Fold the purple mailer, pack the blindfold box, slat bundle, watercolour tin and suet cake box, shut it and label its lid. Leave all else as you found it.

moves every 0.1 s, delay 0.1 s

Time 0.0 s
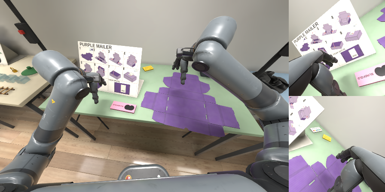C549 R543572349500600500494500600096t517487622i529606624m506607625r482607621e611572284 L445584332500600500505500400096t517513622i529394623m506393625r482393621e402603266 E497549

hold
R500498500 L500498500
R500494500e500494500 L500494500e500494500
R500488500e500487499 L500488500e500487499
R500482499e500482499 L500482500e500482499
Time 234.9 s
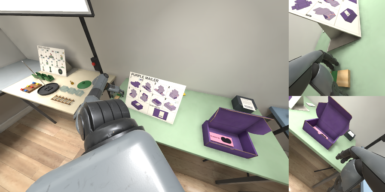C546 R650625227501600501525499597096t517490623i529604624m506604625r482603621e579594146 L438664410500598518402503480078t517500624i528406625m506406625r487460566e432599316 E562546

hold
hold
hold
Lt500497500i500502500m500502500
Lt500491500i499507500m500508500
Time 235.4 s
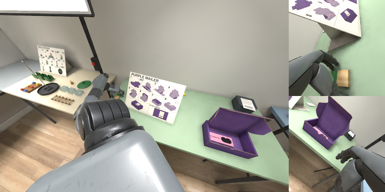C546 R650625227501600501525499597096t517490623i529604624m506604625r482603621e579594146 L438664410500598518402504480078t517500624i528406625m506406625r487460566e432599316 E562546

Lt500488500i499511500m500511500
Lt500488500i499511500m500512500
Lt500489500i499511500m500512500
Lt500489500i499511500m500512500
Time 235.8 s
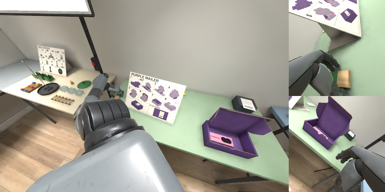C546 R650625227501600501525499597096t517490623i529604624m506604625r482603621e579594146 L438664410500598518402504480055t517489624i527417625m506417625r487460566e432599316 E562546

Lt500490500i499512500m500513500
Lt500499500m500501499
Lt501497499i500501499m500502498r500500499
L500501500t501489498i500500499m500504497r500500497
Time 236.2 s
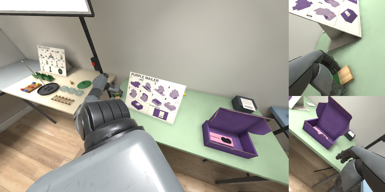C546 R650625227501600501525499597096t517490623i529604624m506604625r482603621e579594146 L438663410500598518402504480039t517482624i526428625m506426625r487460566e432599316 E562546

Lt501483497i500503499m500508498
Li500504499r500500497
Lt501483497i499510499m500512498r500500497
Lt501483496i499510498r500500497
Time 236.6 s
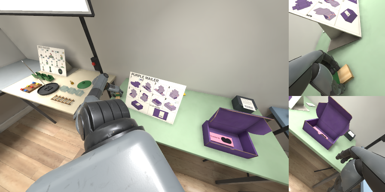C546 R650625227501600501525499597096t517490623i529604624m506604625r482603621e580594146 L438664410500598518402504480035t517478623i526427624m506427624r487460563e432599316 E562546

Li499510498m500512497r500500497
Lt501482496r500500497
hold
L499499500
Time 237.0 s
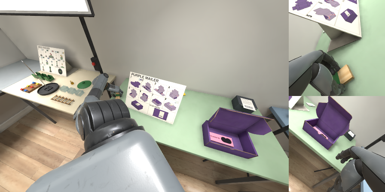C546 R650625227501600501525499597096t517490623i529604624m506604625r482603621e579594146 L438663410500598518402504480034t517479623i526428624m506428624r487460559e432599316 E562546

L500487498r500499498
L500474494
L500470483t501482496i500508499m500512497r500499499
L501472470t502483496i499508499r500498499
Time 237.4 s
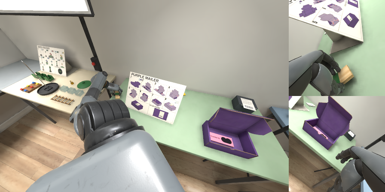C546 R650625227501600500525499597096t517490623i529604624m506604625r482603621e579594146 L438656408500598518402503480030t516476623i526431624m506429625r487459557e429599313 E562546

L502470460
L504467456
L514468461500501499500
L525469468499503499500
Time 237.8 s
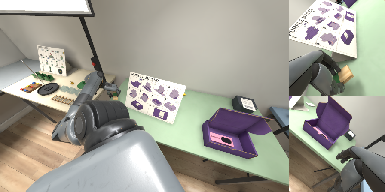C546 R650625227501600500525499597096t517490623i529604624m506604625r482603621e580594146 L439643391499598518402503480029t516476623i525432625m506429626r486457556e421599295 E562546

L537466473499505499500
L546463473499506499500
L551462473499506499500
L551464473499506499500
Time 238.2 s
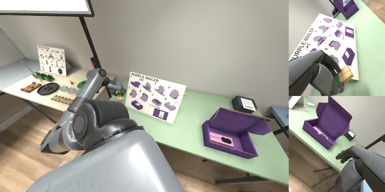C546 R650625227501600500525499597096t517490623i529604624m506604625r482603621e580594146 L455628378500598518401503486029t516476623i525432625m506429626r486457556e419598285 E562546

L552472477500508499500
L554482481500509499500
L559490484499511499500
L565495485499513499500t502487497i499507498m500511496
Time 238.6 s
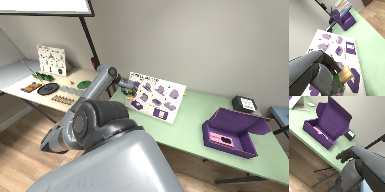C546 R650625227501600500525499597096t517490623i529604624m506604625r482603621e580594146 L482617368503598518400503501029t516476623i525432625m506429626r486457556e419599288 E562546

L567496485500514500500t502489498i500506498m500510496
L568496484500514500500t502487497m500511496
L567496484500514499500t502485497i499508498
L566497484500513499500t502483496m500512496
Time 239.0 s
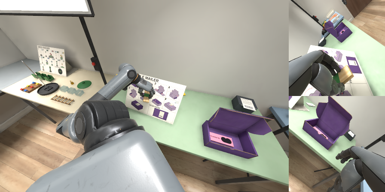C546 R650625227501600500525499597096t517490623i529604624m506604625r482603621e579594146 L508616362506598517402503519029t517476623i525431624m506430625r486457556e423599300 E562546

L563500480500509499500
L560504475
L558508468500499499500
L557511463500495499500
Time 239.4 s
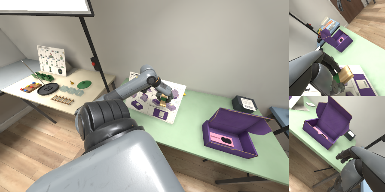C546 R650625227501600500525499597096t517490623i529604624m506604625r482603621e579594146 L535617352507599516404503529029t517476623i525432624m506430626r486457556e433600316 E562546

L557513461501493499500
L557513462501493499500e540515515
L557513462500494498500e547519511
L557513461500492498500e552521506
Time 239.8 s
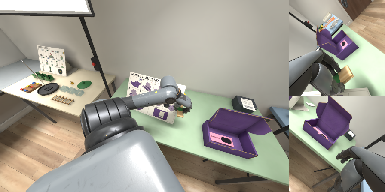C546 R650625227501600500525499597096t517490623i529604624m506604625r482603621e579594146 L562623334506598516402503519029t517476623i525432624m506430626r486457556e453606326 E562546

L553509463500485499500e556522497
L548504465500476499500
L544500467501468499500
L541498468501464499500
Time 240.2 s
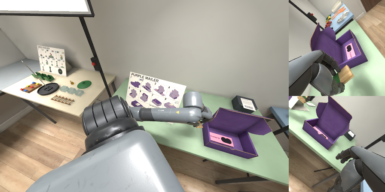C546 R650625227501600500525499597096t517490623i529604624m506604625r482603621e579594146 L583625319500598517401503485029t517476623i525432624m506430626r486457556e478615322 E562546

L540497468501462499500
L540497468501461499500
L540496469501461499500
L540497471501463500500
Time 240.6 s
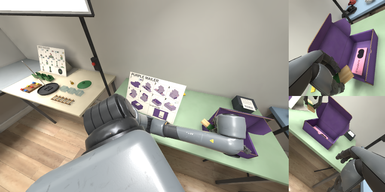C546 R650625227501600500525499597096t517490623i529604624m506604625r482603621e579594146 L597625308492599515421503439029t517476623i525432624m506430626r486457556e500618312 E562546

L538503478501469500500
L537511489501477499500
L537522505500487499500
L538531516e522483499
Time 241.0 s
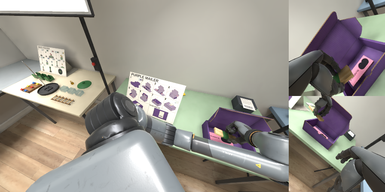C546 R650625227501600501525499597096t517490623i529604624m506604625r482603621e579594147 L614627300486598512453504412029t517476623i525432624m506430626r486457556e524611296 E562546

L534535521
L528535521
L518539517500501499500
L508542513e502497502
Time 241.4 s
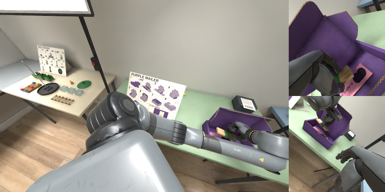C546 R650625227501600500525499597096t517490623i529604624m506604625r482603621e579594146 L627642308485598511454503411029t517476623i525432624m506430626r486457556e533604295 E562546

L502538508e500499505
L500531504e499500502
L499518501
hold
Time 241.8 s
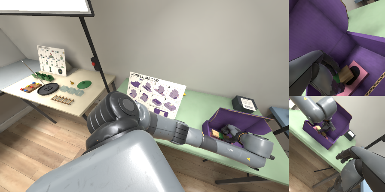C546 R650625227501600500525499597096t517490623i529604624m506604625r482603621e579594146 L629657311486598511454504411029t517476623i525432624m506430626r486457556e534602295 E562546

Lt501487497i500506498m500511495
Lt501490498i500505499m500509496
L500501501
L500503500
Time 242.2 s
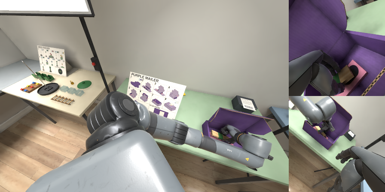C546 R650625227501600501525499597096t517490623i529604624m506604625r482603621e579594146 L629657311487598511454504412029t517477623i525432624m506430625r486457556e534603295 E562546

L499504499
L499505499
L500500500i499508498m500503500
Lt502491499i499509498
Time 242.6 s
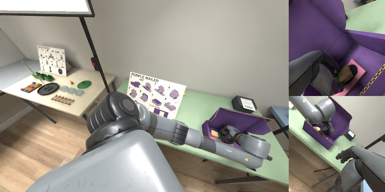C546 R650625227501600501525499597096t517490623i529604624m506604625r482603621e580594147 L629658311487598512454504412023t517474623i526430625m506438622r486457556e534603295 E562546

Li499510498m500502501
Lt502490498i499511498m500502500
Lt502489498i499512498m500502500
hold
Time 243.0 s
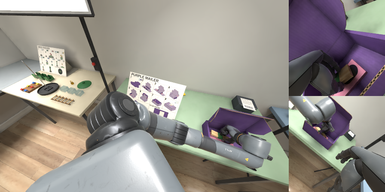C546 R650625227501600501525499597096t517490623i529604624m506604625r482603621e580594146 L629658311487598511454504412022t517474623i526430625m506441623r486457556e534603295 E562546

Lt501491499i499510498m500502500
L499500500t500497499i500504499m500500499
L499500499t500499500i500500499m500499500
L499500498t500501500i500499500
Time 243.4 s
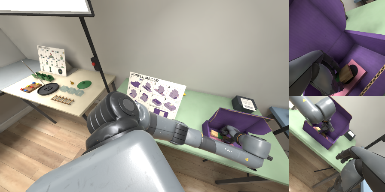C546 R650625227501600501525499597096t517490623i529604624m506604625r482603621e579594146 L629658310487598511454504412021t516474623i526430626m506442622r486457556e534603295 E562546

L499501497t500502500i500499500m500497501
Lt500502500i500498500m500497501
Lt500505500i500495500m500494501
Lt500510500i501490499m500485501r500502504
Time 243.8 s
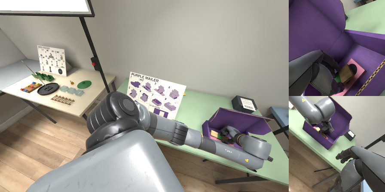C546 R650625227501600501525499597096t517490623i529604624m506604625r482603621e580594146 L629658310487598511454504412026t516476624i526428625m506439623r486457556e534603295 E562546

Li501488499m500484501r500501505
Li501489499r500501505
Li500498500m500494501r500501506
Li500503500r500501505
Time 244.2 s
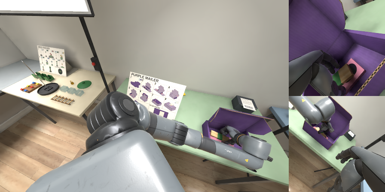C546 R650625227501600501525499597096t517490623i529604624m506604625r482603621e579594146 L628658310486598511454504412049t516485624i527416624m506422624r487459562e533603295 E562546

Li500505500r500501504
L499499500
Lt501500500r500500501
hold
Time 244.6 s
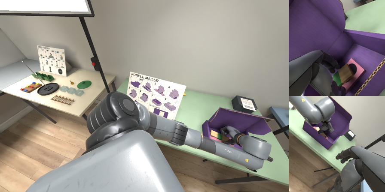C546 R650625227501600501525499597096t517490623i529604624m506604625r482603621e579594146 L628658310486598511454504412048t516486623i527421624m506421625r487460566e533603295 E562546

L500499500
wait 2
R483504504500498500500 L500483498
R464508509500495500500 L499466495
R448511512500493500500 L496460490
